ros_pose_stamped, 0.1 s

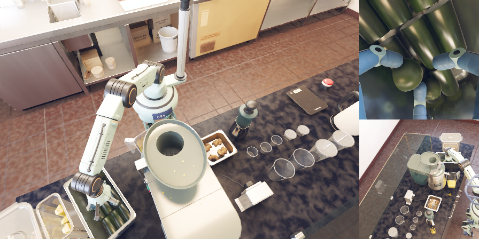R 494 -445 73, 3 -9 -100, -68 -73 5, 43, tips 0 -31 132, 23 14 131, -26 17 133. Camera 790 -197 967, -52 23 -83, 42 91 -1
pose: {position: {x: 0.4942, y: -0.4451, z: 0.0734}, orientation: {x: 0.931, y: -0.363, z: 0.028, w: 0.036}}
gripper: {position: 0.0430}
thumb: {thumb_x: 0.0000, thumb_y: -0.0307, thumb_z: 0.1324}
index: {index_x: 0.0231, index_y: 0.0135, index_z: 0.1308}
middle: {middle_x: -0.0262, middle_y: 0.0166, middle_z: 0.1332}

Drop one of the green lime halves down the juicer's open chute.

pose: {position: {x: 0.4949, y: -0.4476, z: 0.0983}, orientation: {x: 0.931, y: -0.363, z: 0.021, w: 0.026}}
gripper: {position: 0.0282}
thumb: {thumb_x: 0.0000, thumb_y: -0.0280, thumb_z: 0.1313}
index: {index_x: 0.0237, index_y: 0.0140, index_z: 0.1314}
middle: {middle_x: -0.0235, middle_y: 0.0132, middle_z: 0.1315}
